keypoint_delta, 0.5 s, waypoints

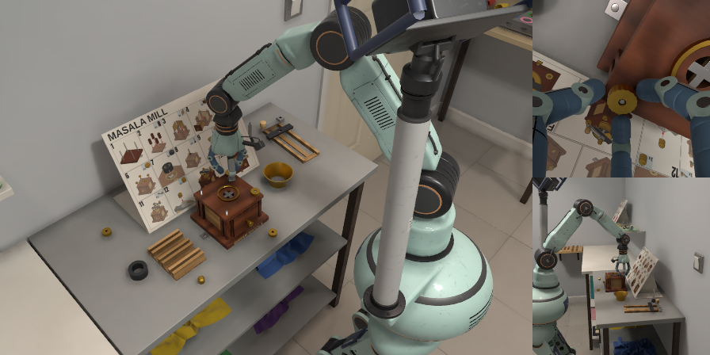R -89 930 1015, 0 100 1, -72 1 -70, 32, tips 0 -24 147, 20 11 146, -20 12 146. Base. Camera 1049, 1 68 73, 100 -2 0

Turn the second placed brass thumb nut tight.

R500501498446499508553499491t500500500i499500500m500500500
